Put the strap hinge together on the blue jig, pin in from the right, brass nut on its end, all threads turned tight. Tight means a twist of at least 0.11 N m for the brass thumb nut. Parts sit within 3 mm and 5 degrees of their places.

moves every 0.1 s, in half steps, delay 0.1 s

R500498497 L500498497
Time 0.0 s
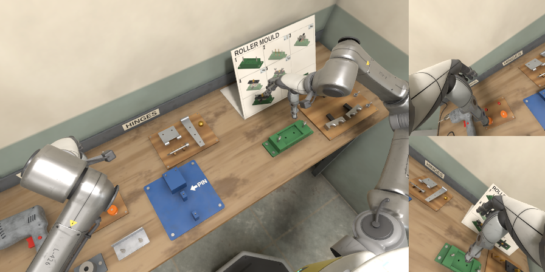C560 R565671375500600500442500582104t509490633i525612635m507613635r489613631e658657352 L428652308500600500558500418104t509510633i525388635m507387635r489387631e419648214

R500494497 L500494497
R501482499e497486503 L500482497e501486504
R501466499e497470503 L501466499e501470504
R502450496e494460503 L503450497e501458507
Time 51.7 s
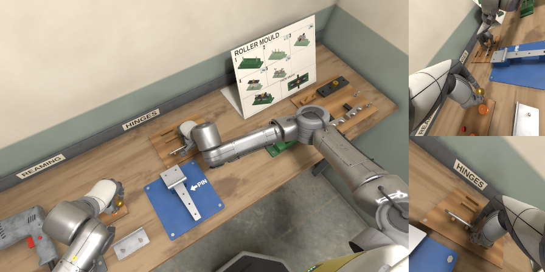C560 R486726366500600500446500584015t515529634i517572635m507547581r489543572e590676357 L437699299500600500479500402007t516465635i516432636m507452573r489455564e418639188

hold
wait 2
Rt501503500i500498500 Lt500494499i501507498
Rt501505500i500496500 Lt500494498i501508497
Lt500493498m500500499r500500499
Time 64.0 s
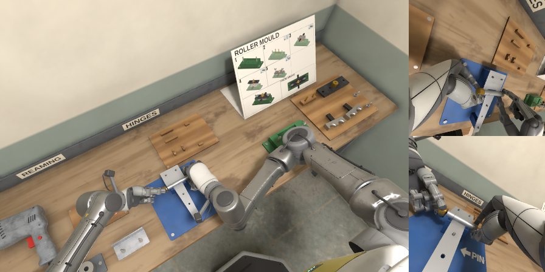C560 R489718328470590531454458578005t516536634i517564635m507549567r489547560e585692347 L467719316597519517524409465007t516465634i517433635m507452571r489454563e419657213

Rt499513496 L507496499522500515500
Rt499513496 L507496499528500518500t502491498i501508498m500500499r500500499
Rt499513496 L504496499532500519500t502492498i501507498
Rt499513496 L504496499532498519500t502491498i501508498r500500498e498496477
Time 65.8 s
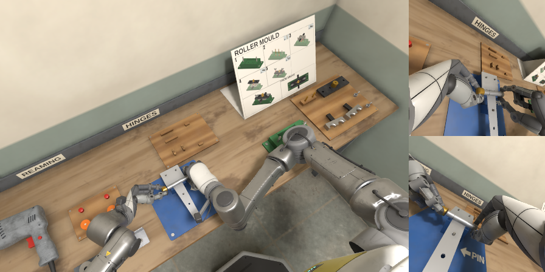C560 R489718328470590531454458578005t516536634i518564635m507549568r489547560e585691348 L467719315588537531547450427006t516464634i517433636m507451568r489453560e419659198

Rt502533486r500500499 Lt500501500i500499500
Rt502533485
Rt502532485 Lt500501500i500499500
Rt502532485m500500499 Lt499505499i499495499m500500501r500500501
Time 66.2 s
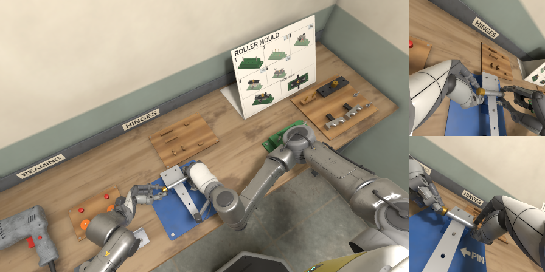C560 R489718328470590531454458578004t516537634i518564635m507549568r489546560e585691348 L466719315587537531547450428010t516467634i517430636m507451568r489453560e419659198

Rt502532485 Lt499509499i500492499m500499504r500502505
Rt502532485 Lt499507500i500494500m500502508r500503507
Rt502532485 Li500498500m500502508r500503507
Rt502532485 L503494503500496503500m499502507r500501505
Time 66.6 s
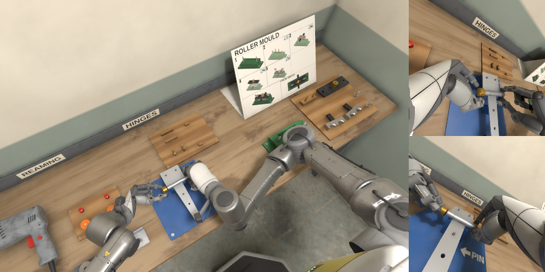C560 R489718328470590531454458578003t516537633i518564635m507549567r489546560e585691348 L466719315587537531547450428020t515474634i517424635m507451572r489455565e419659198

Rt502532485i505468484 L500488508498490507500r500500504
Rt502532485 L495484513498486510500
Rt502532485 L492486518498490507500m500499502
Rt502532485 L492490518500494503500
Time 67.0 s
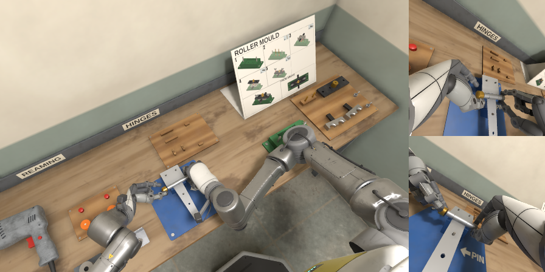C560 R489718328470590531454458578003t516537633i518564635m507549567r489546560e585691348 L465717317584541536554451431020t514475634i517424635m506454579r489456571e420662196

Rt502532485 L492492518
Rt502532485 L494496511
Rt502532485
Rt502532485 L503498500
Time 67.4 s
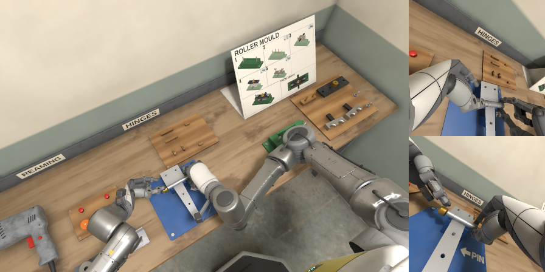C560 R489718328470590531454458578003t516537633i518564635m507549567r489546560e585691348 L463716321582542538556452433021t514475634i517424635m507453580r489456571e420663198

Rt502532485 L504498499
Rt502532485
Rt502532485 L504504499
Rt502532485 L504512499
Rt502532485 L507516493
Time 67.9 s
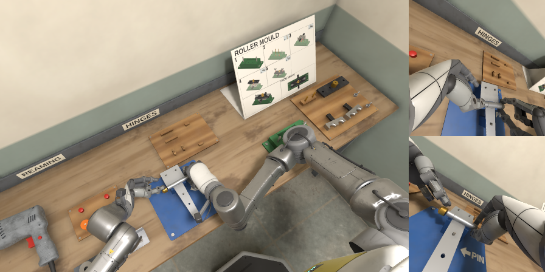C560 R489718328470590531454458578003t516537633i518564635m507549567r489546560e585691348 L463716321582542538556452433021t514475634i517424635m507453580r489456571e420663198

Rt502532485 L510512488
Rt502532485 L512514483
Rt502531486 L510520488
Rt502531486 L507522493t501497500
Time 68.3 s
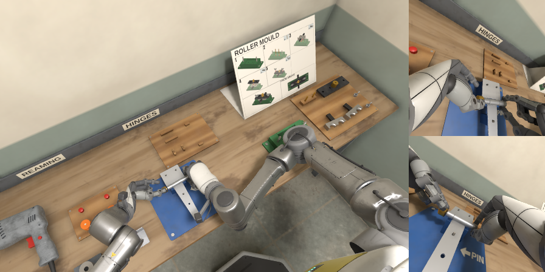C560 R489718328470590531454458578003t516537633i518564635m507549567r489546560e585691348 L464718319582542538556452432023t514477634i517424635m507453580r489456571e420665197

Rt502531486 L501522499
Rt502532485 L503518497t501493499
Rt502532485 L509516489t502492499
Rt502532485 L510496485t502491499
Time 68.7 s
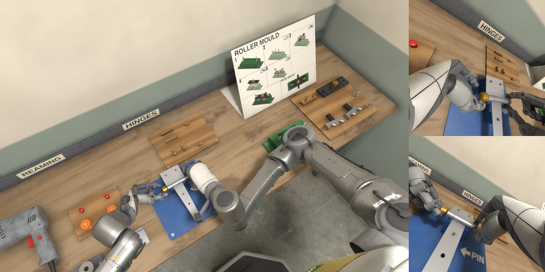C560 R489718328470590531454458578003t516537633i518564635m507549567r489546560e585691348 L465723318582542538556452433025t514480635i517424635m507453580r489456571e421669196

Rt502532486 L509464489e493476493
Rt502532486 L498452504t500501500
R503498500t503532485 L485464528
Rt503532485 L482486533
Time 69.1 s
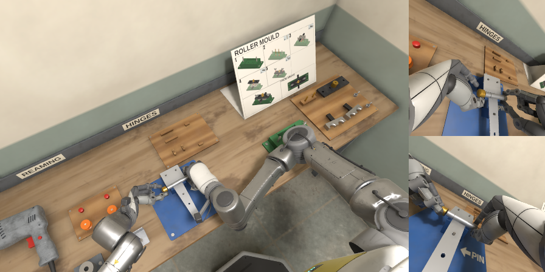C560 R489718328470590531454458578003t516537633i518564635m507549567r489546560e585692348 L466718316582542538556452433017t515472634i517424635m507453580r489456571e421666195

Rt503532485 L492506518
Rt503532485 L504514499t500501500
Rt503532485 L510512485
Rt503532485 L512514483
